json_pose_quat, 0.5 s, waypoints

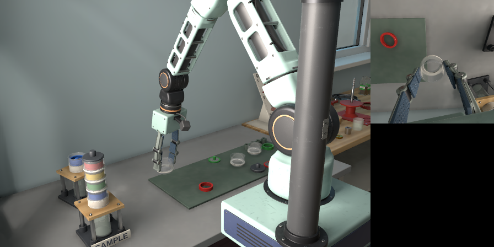R 519 31 918, 18 5 -98, -25 97 0, 57. Base. Camera -412 620 1436, 76 -55 -34, -60 -80 -3
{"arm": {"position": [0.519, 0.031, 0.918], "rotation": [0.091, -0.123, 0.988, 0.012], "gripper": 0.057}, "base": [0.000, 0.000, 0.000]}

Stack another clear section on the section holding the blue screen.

{"arm": {"position": [0.629, 0.156, 0.990], "rotation": [0.094, -0.123, 0.988, 0.010], "gripper": 0.054}}
